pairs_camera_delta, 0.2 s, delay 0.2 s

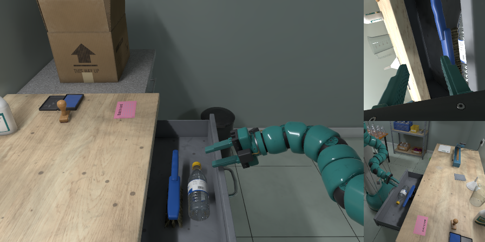R 91 105 837, -91 29 28, 40 77 49, 48. Camera 1456, -1 -84 -55

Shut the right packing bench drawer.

position x=+58 y=+5 z=+6 rotation rx=+0.5 ry=-4.4 rz=+7.8
